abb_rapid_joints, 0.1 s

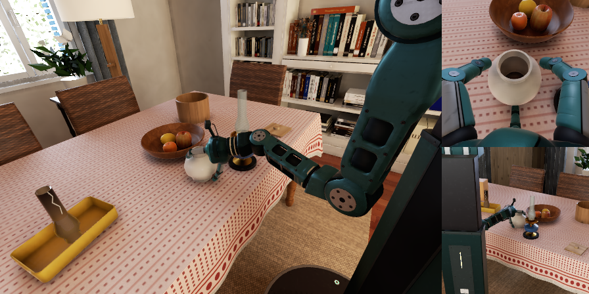R joints 43 -3 103 65 -46 69, 489 -259 862, 66 -47 -59, -74 -53 -40, 119, tips 0 -55 152, 49 28 153, -80 46 150. Torso joints 665. Base. Camera 300 371 1296, 16 -84 -52, -99 -15 -6
MoveAbsJ [42.7,-3.4,102.6,64.9,-46.3,69.1], vmax, fine, tool0;
g_MoveTo 119.0;
Set_thumb [0.0,-55.3,152.2];
Set_index [48.6,28.1,152.9];
Set_middle [-79.6,46.0,149.6];
Set_torso [665.3];
Set_base [0.0,0.0,0.0];

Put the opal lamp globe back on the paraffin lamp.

g_MoveTo 113.1;
Set_thumb [0.0,-49.3,152.2];
Set_index [40.6,23.1,153.0];
Set_middle [-79.2,45.5,149.6];
Set_base [-0.1,0.0,0.0];
